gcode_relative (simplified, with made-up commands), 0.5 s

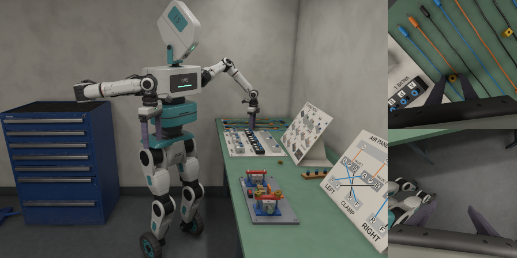R 345 -369 209, 0 0 -100, 44 -90 0, 100. L 175 649 18, 0 0 -100, -26 97 0, 43. Base. Camera 1282 -991 602, -70 65 -29, 68 73 -2

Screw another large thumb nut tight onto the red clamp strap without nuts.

T2 G91 G1 X0.0 Y0.1 Z-2.8 A0.0 B0.0 C0.0 S12.7
